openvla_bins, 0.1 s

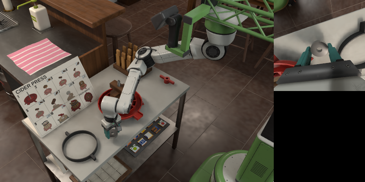R -132 227 1389, -1 72 69, -76 45 -48, 56. Base. Camera 1172, 0 -72 -69

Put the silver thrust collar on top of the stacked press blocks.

130 106 123 128 128 128 124 128 128 128
